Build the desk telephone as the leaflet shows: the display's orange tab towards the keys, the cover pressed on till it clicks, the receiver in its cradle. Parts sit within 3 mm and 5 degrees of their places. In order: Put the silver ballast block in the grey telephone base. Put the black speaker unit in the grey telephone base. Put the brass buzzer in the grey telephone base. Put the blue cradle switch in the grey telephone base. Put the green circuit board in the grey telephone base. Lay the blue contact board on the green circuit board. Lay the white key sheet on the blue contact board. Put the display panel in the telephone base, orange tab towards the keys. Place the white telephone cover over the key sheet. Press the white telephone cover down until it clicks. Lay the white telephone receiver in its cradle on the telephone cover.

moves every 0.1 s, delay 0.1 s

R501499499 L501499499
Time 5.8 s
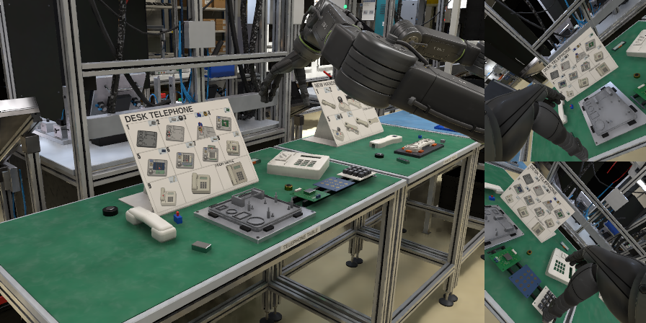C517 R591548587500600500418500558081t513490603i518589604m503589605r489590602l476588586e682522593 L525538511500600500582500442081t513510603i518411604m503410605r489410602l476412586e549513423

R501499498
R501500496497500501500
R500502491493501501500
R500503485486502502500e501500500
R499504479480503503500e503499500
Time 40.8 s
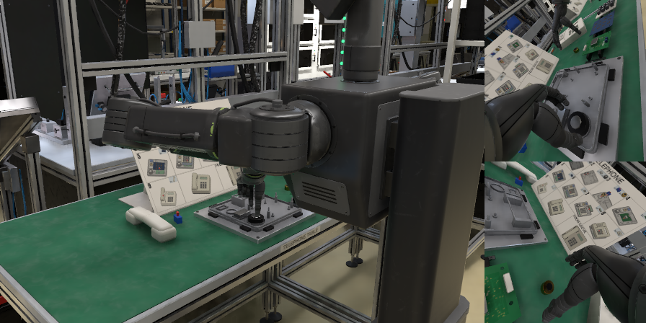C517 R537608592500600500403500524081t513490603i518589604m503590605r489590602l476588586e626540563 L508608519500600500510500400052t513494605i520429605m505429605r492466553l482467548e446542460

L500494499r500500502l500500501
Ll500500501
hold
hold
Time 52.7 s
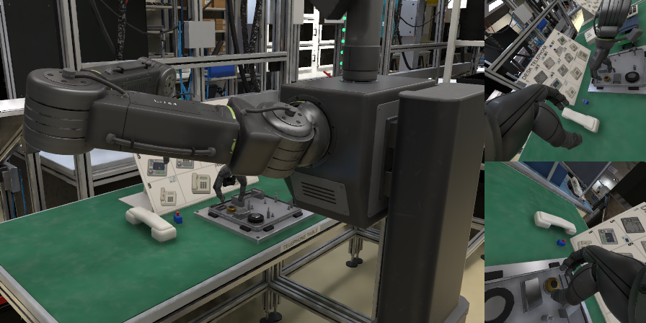C517 R492607534500600500400500507034t513515605i520562606m505563605r491534553l481534548e575542574 L458566491500600500510500400052t513493605i520429605m505428605r492466555l482467550e442524394

Rr500500502l500500501
hold
hold
R496499499500498500500r500500501
R489499498500494500500i500499500m500499500
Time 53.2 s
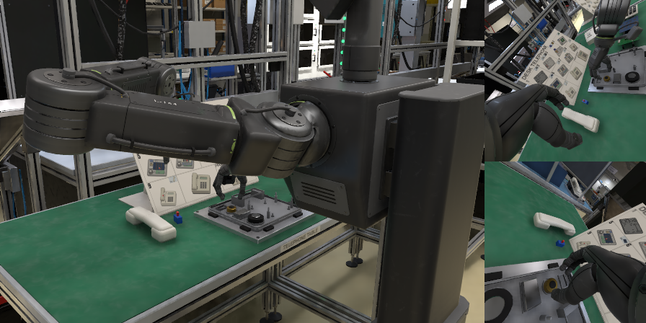C517 R492606534500600500400500507034t513516605i520562606m506563605r491534555l481534549e575542574 L458566491500600500510500400052t513493605i520429605m505428605r492466555l482467550e442524394

R475500496500487500500r500499501
R460500493500480500500e463489492 Le500499501
R445500491500472500500e448485486
R434500489500467501500e439488480 Le500499501
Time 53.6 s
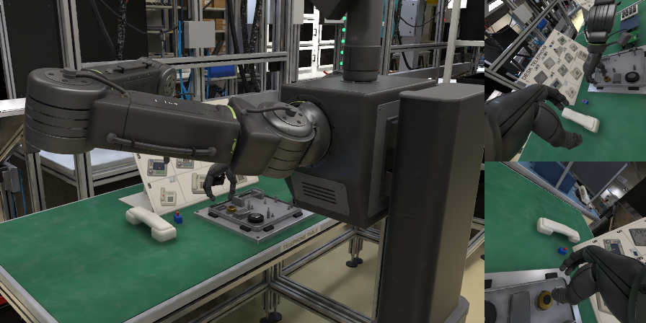C517 R481607532502600500401502487033t513516605i520561606m506562605r491534556l481534549e565539572 L458566491500600500510500400052t513493605i520429605m505428605r492466555l482467550e442524395

R432499489500467501500e440500476
R437498490499470502500e448512476
R453498492499477502500e460517479
R470498494499484502500
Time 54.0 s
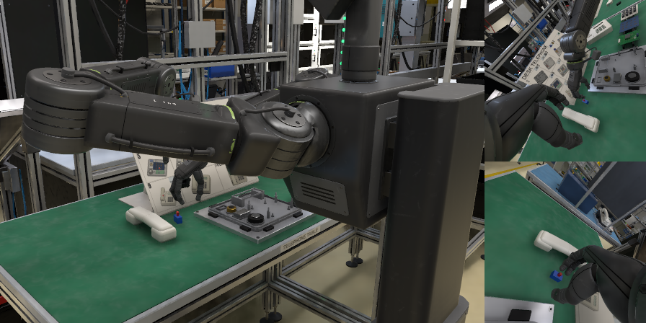C517 R460607529502600500411502455033t513516605i520561606m506562605r491534556l481534549e547540564 L457566491500600500510500400052t513493605i520429605m505428605r492466555l482467550e442524394

R485498496
hold
hold
R501500500
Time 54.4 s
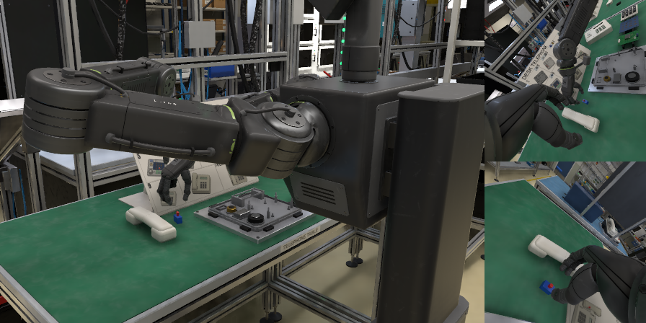C517 R456607528501600500415501448033t513516605i520561606m506562605r491534556l481534549e544542562 L458566491500600500510500400052t513493605i520429605m505428605r492466555l482467550e442524394

R501500500500500501500
hold
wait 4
R502499500
hold
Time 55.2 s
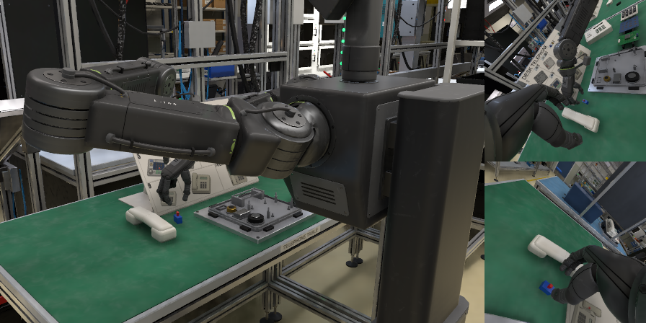C517 R456607528500600500415500448033t513516605i520561606m506562605r491534556l481534549e544543562 L458566491500600500510500400052t513493605i520429605m505428605r492466555l482467550e442524394

hold
R502502500t500504499i500498499m500499499l501499501
R502507501t500509498i499496499m500496499r500500499l501499500
R502516501t500503499i500498500m500499500r500501500l501499501
R502523501500501500500t500506499i500497500m500497500r500500499l500500499
R503527500t499497501i500501501m500500501r500500501l500500501
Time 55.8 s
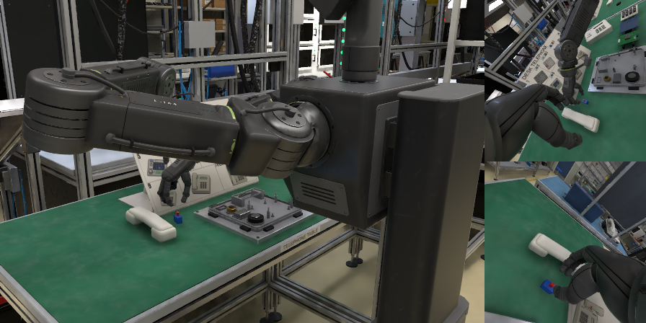C517 R456610529500600500415500448024t513522604i520559605m506560605r491534555l482533550e544545562 L458566491500600500510500400052t513493605i520429605m505428605r492466555l482467550e442524394

R503526500i500501500
R502520500
R502513500
hold
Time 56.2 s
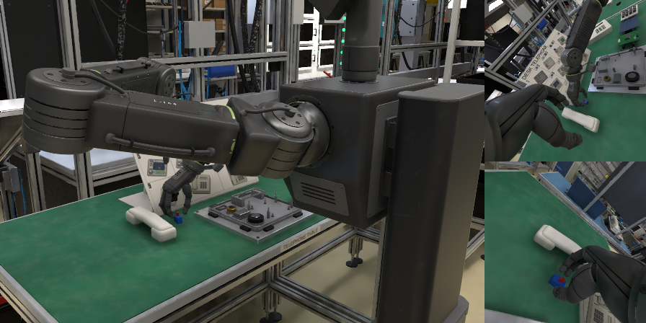C517 R457618529500600500414500449027t512520605i520559605m506559605r492534556l482533550e543550561 L458566491500600500510500400052t513493605i520429605m505428605r492466555l482467550e442524394

Rr500500499
R501500499
hold
hold
hold
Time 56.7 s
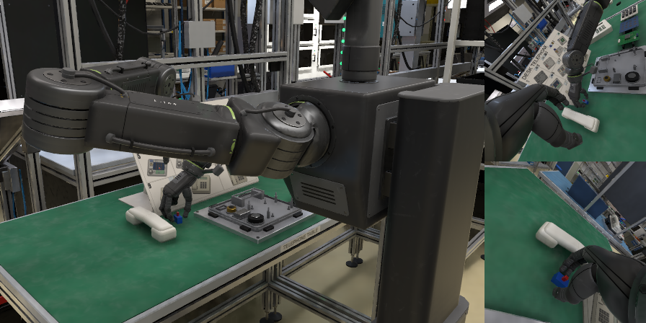C517 R457619529500600500414500449027t512519605i520559605m506559606r492534555l482533550e543550561 L458566491500600500510500400052t513493605i520429605m505428605r492466555l482467550e442524394

Rt500503500i500498500m500497500
Rt500506500i500496500m500494500
Ri500496500
Rt500505500i500496500m500494500
Rt500505500i500496500m500494500
Rt500505500i500496500m500494500
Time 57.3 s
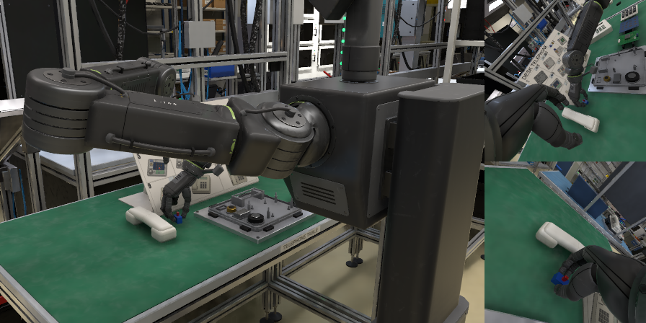C517 R457619529500600500414500449015t512526605i520555605m506552606r492534555l482533550e543550561 L458566491500600500510500400052t513493605i520429605m505428605r492466555l482467550e442524394

Rt500505500i500495500m500494500
Rt500500499i500495500m500499499
Rt500504499i500499500m499497499
R502498500t501510497i499498499m499495497l500500499
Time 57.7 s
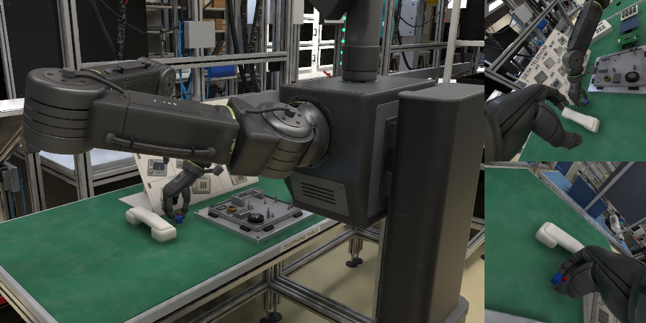C517 R457619529500600500414500449012t512526605i520550606m506550606r492534555l482533550e543550561 L458566491500600500510500400052t513493605i520429605m505428605r492466555l482467550e442524394

R501495500t502517495i499497498m499492497r500500498l501500498
R501490500t502518494i499494498m500491496
R501485500i499493498r500500497l501500498e500490501
R502480500l501500498e501486502
